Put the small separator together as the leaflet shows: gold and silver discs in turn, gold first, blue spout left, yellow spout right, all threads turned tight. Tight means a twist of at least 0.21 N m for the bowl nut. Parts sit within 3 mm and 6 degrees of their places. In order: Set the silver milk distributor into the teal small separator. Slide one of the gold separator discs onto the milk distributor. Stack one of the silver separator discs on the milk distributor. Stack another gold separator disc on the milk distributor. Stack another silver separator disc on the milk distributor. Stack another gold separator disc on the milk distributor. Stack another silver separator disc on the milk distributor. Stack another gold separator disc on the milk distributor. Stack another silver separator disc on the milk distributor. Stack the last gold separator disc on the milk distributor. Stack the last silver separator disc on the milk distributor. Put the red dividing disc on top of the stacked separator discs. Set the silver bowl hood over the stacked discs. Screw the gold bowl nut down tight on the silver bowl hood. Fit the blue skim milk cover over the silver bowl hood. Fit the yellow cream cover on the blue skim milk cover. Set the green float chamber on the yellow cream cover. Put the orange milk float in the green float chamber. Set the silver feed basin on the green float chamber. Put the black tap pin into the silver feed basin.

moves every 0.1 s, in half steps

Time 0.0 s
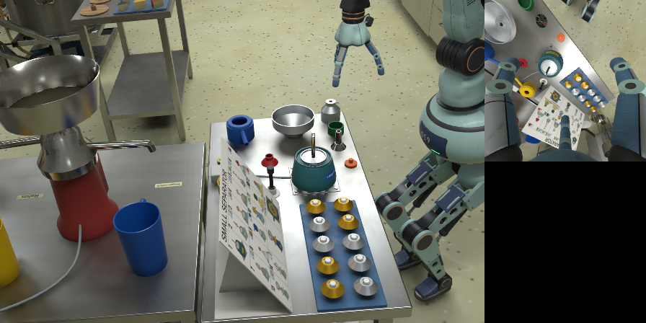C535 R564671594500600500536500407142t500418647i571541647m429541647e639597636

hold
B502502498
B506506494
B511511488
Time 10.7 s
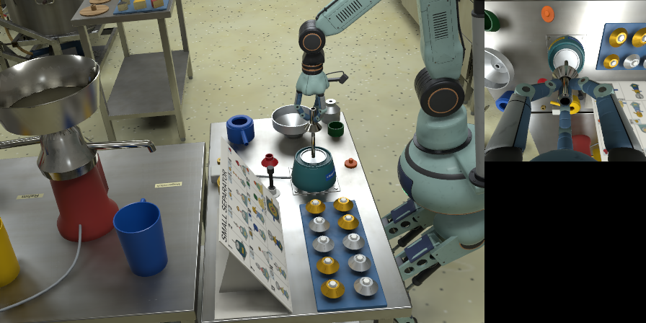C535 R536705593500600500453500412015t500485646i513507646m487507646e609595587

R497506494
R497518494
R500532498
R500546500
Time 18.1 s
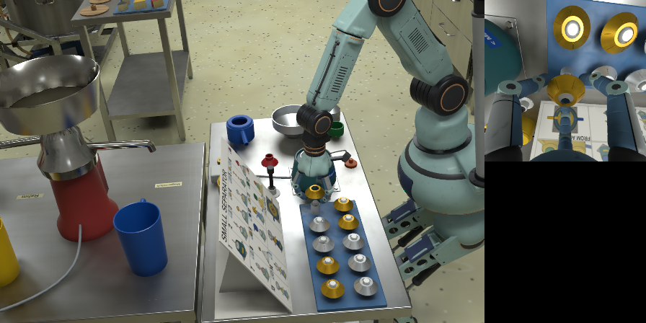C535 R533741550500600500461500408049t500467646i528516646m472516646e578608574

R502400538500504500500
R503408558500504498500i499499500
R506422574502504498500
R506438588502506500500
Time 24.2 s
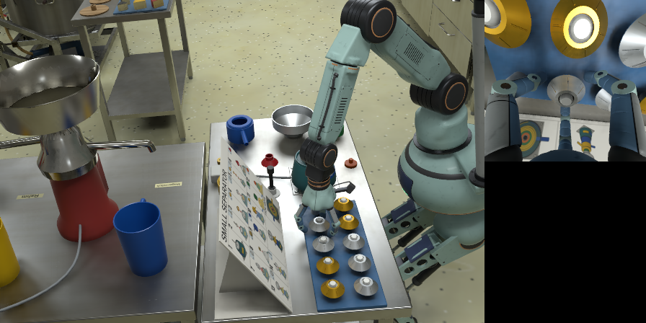C535 R534758530500600500467500405066t500459646i536521646m464521646e567620559

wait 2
Rt500504500i496498500m504498500
hold
Rt500504500m504498500
Rt500504500i496498500m504498500
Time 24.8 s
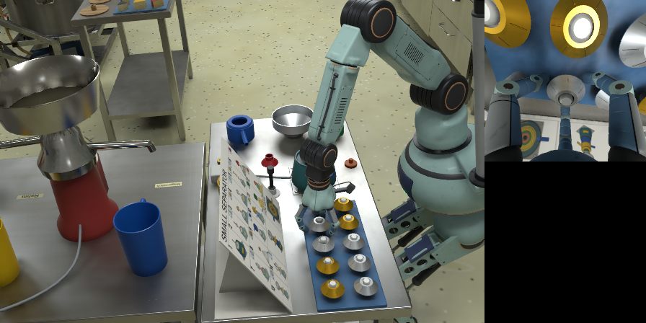C535 R534758530500600500467500405058t500463646i532519646m468519646e567620559

Rt500504500i496498500m504497500
Rt500504500i496498500
Rt500501500i499499500m501499500
hold
R500496500t500501500i499499500m501499500
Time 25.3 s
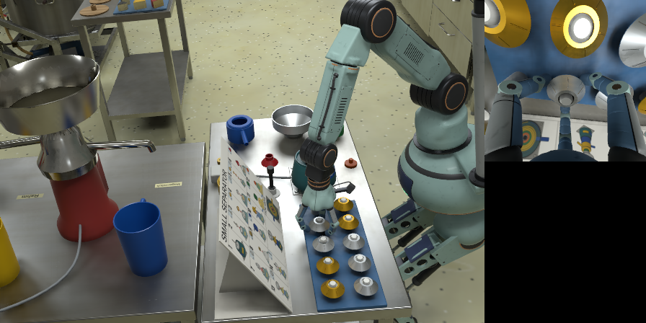C535 R534758530500600500467500405051t500467646i529517646m471517646e567620559

R500480500t500499500i501500500m500500501
R500458502t500501500i499499500m501500500
R502432510500502500500m501500500
R501412520500504500500
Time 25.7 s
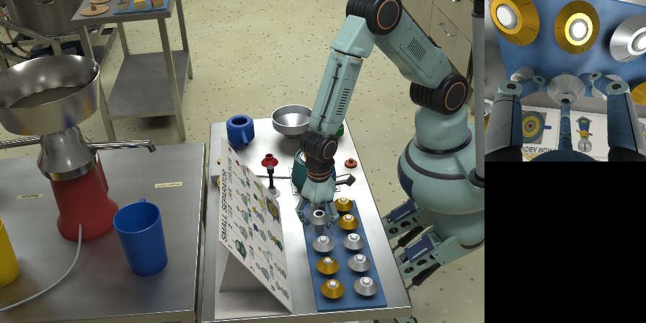C535 R534749530500600500467500406050t500467646i529516646m472517647e572615563

R502406536500504500500
R502414550500504500500i499500500m501499500
R501428567500506500500
R503440579502506498500t500501500
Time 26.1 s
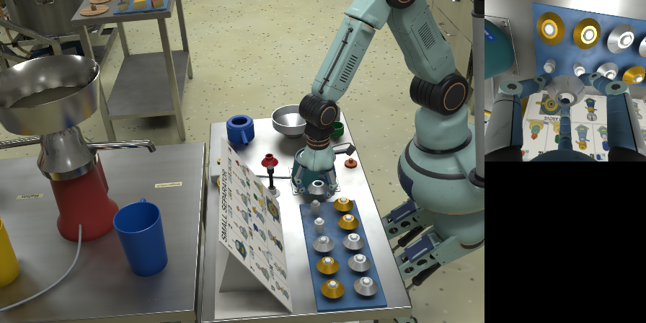C535 R534730541500600499464499407048t500468646i528516646m472516647e584604574

R502452589502506498500
R503460595502506500500
R504464597502506500500i499499500
R504464597502506500500
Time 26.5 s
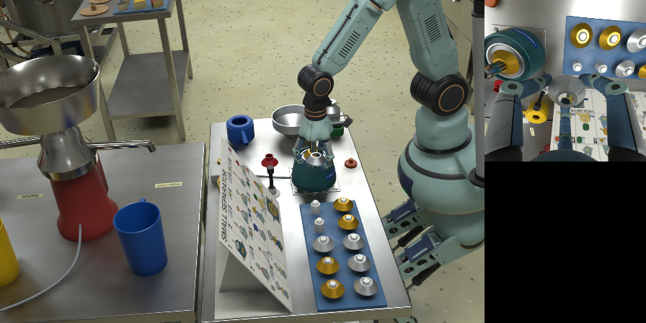C535 R535721561500600500459500409047t500468646i527516646m473516647e595599583

R504466597502506500500
R503468595502506500500
R503472595502506500500
R502486589502504500500
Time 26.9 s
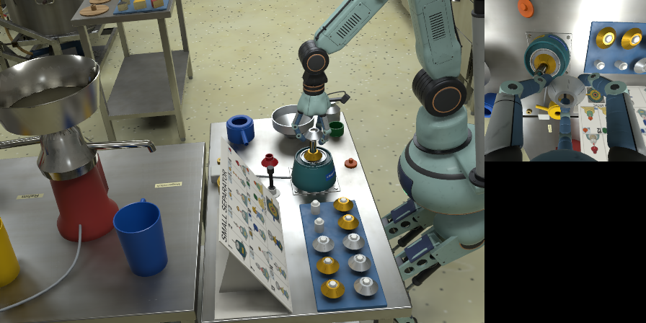C535 R536713582500600499455499410047t500468646i527515646m473516647e603596587

R501520569502504500500
R499552547
R500568524502502500500
R499570508
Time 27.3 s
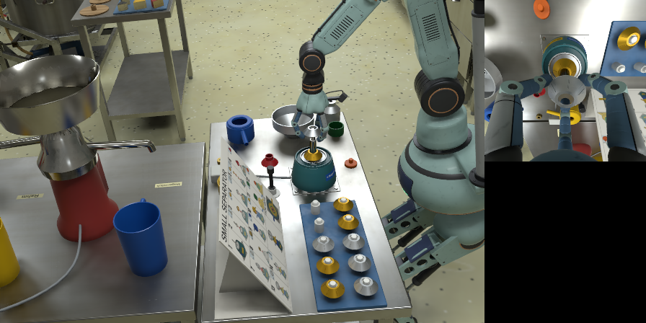C535 R536722593500600500454500411047t500468646i527515646m473516647e597598588

R502566500
R500560500
R500548500
R500536500
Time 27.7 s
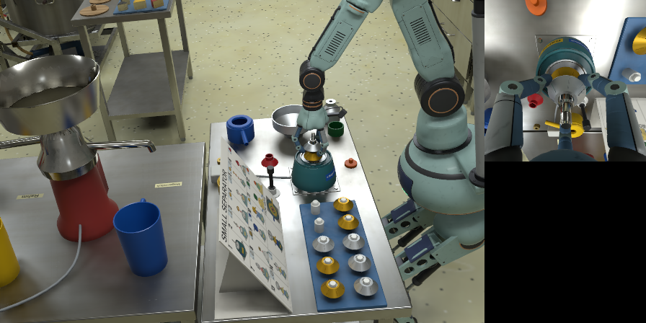C535 R536735593500600500453500412047t500468646i527515646m473516647e587602589

R500518500
Ri501500500
Rm501500500
hold
